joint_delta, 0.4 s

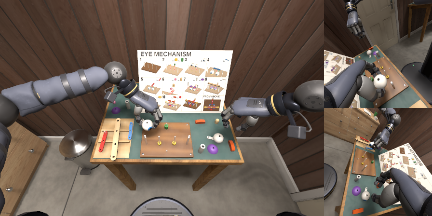R joints 57 84 -64 130 95 -51 -20, 388 -249 1034, 0 0 -100, 49 87 0, 24, tips 15 27 124, 23 66 126, 7 66 125, -10 40 66, -22 39 60. L joints 73 38 -85 98 111 -67 -39, 426 56 986, -26 4 -96, 11 99 1, 36, tips 15 -20 124, 24 -73 125, 6 -71 125, -10 -43 56, -22 -42 51. Torso joints 768. Base. Head 0 52. Camera 125 0 1473, 61 0 -79, 0 -100 0

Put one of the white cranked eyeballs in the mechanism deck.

R501500500500501499500500t499499500i500500500m500500500r500500500l500500500 L514365485416543348301486t501485497i499508498m500507498r500500500l501501501 B500500500 E500500
